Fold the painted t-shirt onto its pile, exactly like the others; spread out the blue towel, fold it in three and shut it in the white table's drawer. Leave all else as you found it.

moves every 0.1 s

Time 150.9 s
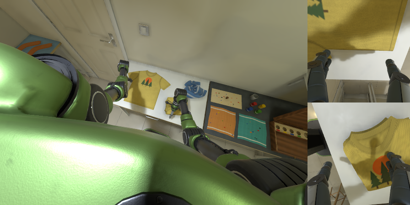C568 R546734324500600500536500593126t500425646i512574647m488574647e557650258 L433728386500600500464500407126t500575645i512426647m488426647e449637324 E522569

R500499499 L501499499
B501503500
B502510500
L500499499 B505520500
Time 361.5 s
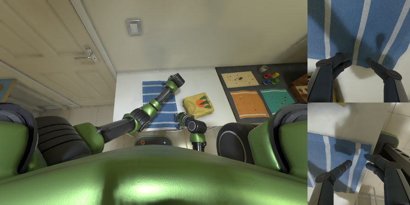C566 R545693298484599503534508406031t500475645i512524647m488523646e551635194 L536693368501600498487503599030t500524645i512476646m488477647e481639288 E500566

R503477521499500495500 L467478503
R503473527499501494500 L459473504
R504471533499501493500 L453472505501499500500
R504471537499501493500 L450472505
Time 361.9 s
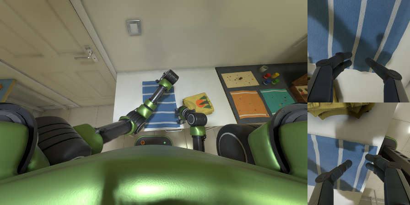C566 R546685307490600502534505406031t500475645i512524647m488523646e556641202 L524685370501600499486501599030t500524645i512476646m488477647e475643286 E500566

R505473540499500493500 L448475505501498501500
R505476542499500493500 L448477505
R505480543499501494500 L448482505501498501500
R505484545499501494500 L447485505
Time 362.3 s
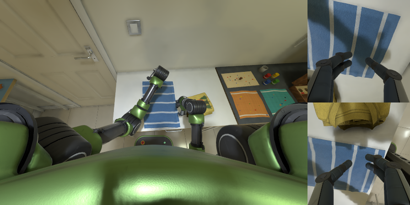C566 R548678320497600500533501406031t500475645i512524647m488523646e558649219 L508678371500600500484500599030t500524645i512476646m488477647e468646284 E500566

R505488548499502496500 L447488505
R505490551500502498500 L447490505500499500500
R505492553500503499500 L448492505
R505493554 L450494505500499500500
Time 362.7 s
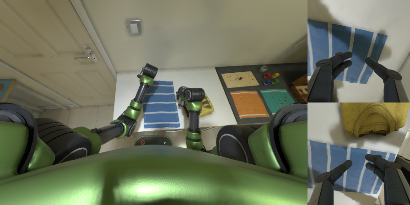C566 R550675336500600500531500405031t500475645i512524647m488523646e557654238 L491675373501600500483500599030t500524645i512476646m488477647e461648282 E500566

R504494550501503500500 L455495504
R504496543 L461497503
R503497532501502500500 L471497502500499500500
R502498522 L480499500
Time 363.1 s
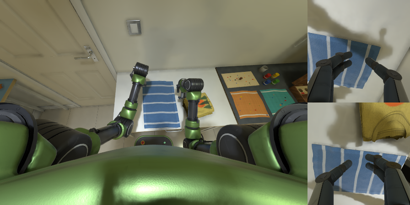C566 R551674349500600500529500404031t500475645i512524647m488523646e557655253 L480674374501600500482500598030t500524645i512476646m488477647e457649280 E500566

R501499512 L489499500
hold
hold
hold
hold
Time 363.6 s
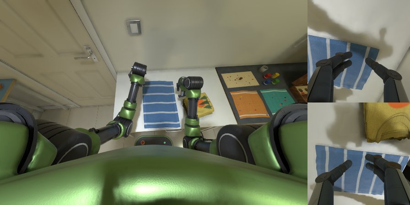C566 R551674352500600500529500404031t500475645i512524647m488523646e557654256 L478674375501600500482500598030t500524645i512476646m488477647e456649280 E500566

B497500500
B490501501
B478502502
B466503503
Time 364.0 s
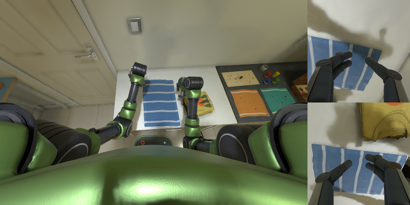C566 R551674350500600500529500404031t500475645i512524647m488523646e557654255 L477675373500600499482501598030t500524645i512476646m488477647e456649280 E500566

L499497495501500500500 B455503503
B447504504
B440504505
B435504505
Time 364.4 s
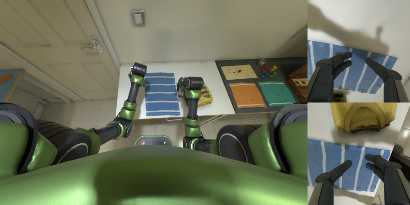C566 R551674351500600500529500404031t500475645i512524647m488523646e557654259 L478674374500600500482500598030t500524645i512476646m488477647e456649283 E500566

B433505505
R500499500 B432505506
B434505506
B437504505
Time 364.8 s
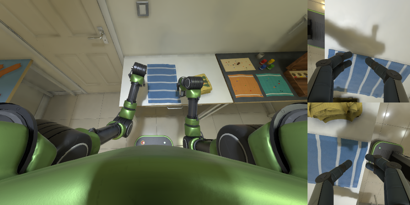C566 R551674352500600500529500404031t500475645i512524647m488523646e557654260 L478674375500600500482500598030t500524645i512476646m488477647e457649284 E500566

B444504504
B451504504
B460503503
B471502503
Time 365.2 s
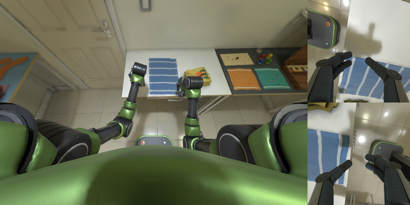C565 R551674353500600501529500404031t500475645i512524647m488523646e557654259 L478674375500600500482500598030t500524645i512476646m488477647e456649283 E500566

B483501502
hold
hold
hold
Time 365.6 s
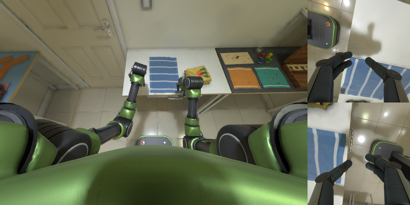C566 R551674352500600500529500404031t500475645i512524647m488523646e557654256 L478674375500600500482500598030t500524645i512476646m488477647e456649280 E500566

hold
hold
hold
hold
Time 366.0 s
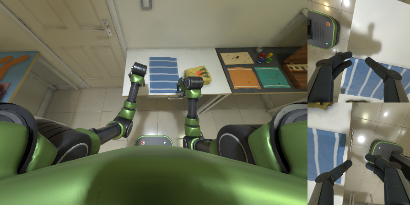C566 R551674352500600500529500404031t500475645i512524647m488523646e557654256 L478674375500600500482500598030t500524645i512476646m488477647e456649280 E500566

hold
hold
hold
hold
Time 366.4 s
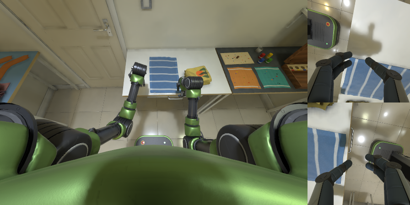C566 R551674352500600500529500404031t500475645i512524647m488523646e557654256 L478674375500600500482500598030t500524645i512476646m488477647e456649280 E500566

hold
R500500504 L502500502
R501502511500501500500 L504502506500501500500
R503505524500502500500 L509505513500502500500
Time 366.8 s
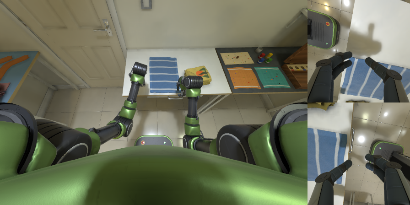C566 R551674354500600500528500404031t500475645i512524647m488523646e557654258 L478674376500600500482500598030t500524645i512476646m488477647e456649281 E500566

R505508536500503500500 L513508519500503500500
R507511549500503500500 L518511526499503500500
R508514558499504500500 L521514532499504500500
R509516562499505500500 L523516534499505500500
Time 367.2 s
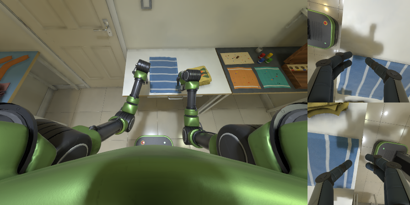C566 R553678369500600499525499403031t500475645i512524647m488523646e557653269 L484678384500600499486501599030t500524645i512476646m488477647e459646287 E500566

R509518562500506499500 L523518534500505500500
R508518558500506499500 L522518531500505500500
R507519552500505499500 L520519528500505500500
R506519546500505500500 L517519524500506499500
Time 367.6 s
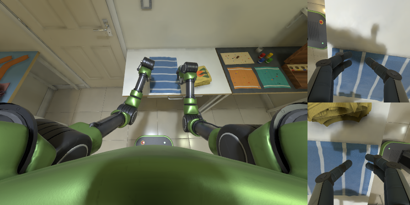C566 R556684387501600498519498402031t500475645i512524647m488523646e557648285 L491684394500600498491502600030t500524645i512476646m488477647e463641296 E500566

R505520540500505500500 L515520521500506499500
R504520533500505500500 L512520518
R503520527 L511520515500503500500
R502520521501503500500 L509521512500502500500
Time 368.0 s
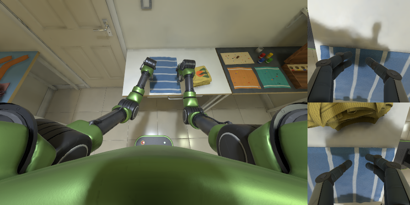C566 R557691398500600497514497401031t500475645i512524647m488523646e558643295 L495691400500600497496503600030t500524645i512476646m488477647e465636302 E500566

R502520517 L507520509
R501519512 L505518506
R501515508 L503515504
R500512504 L502512502
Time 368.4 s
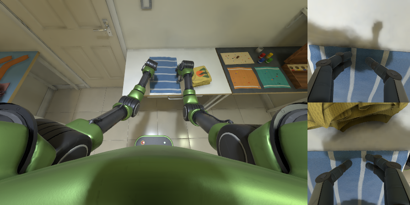C566 R558697402500600497513497401031t500475645i512524647m488523646e558641299 L496697402500600497497503600030t500524645i512476646m488477647e467633305 E500566

R500507501 L501508501
hold
R499501500
hold
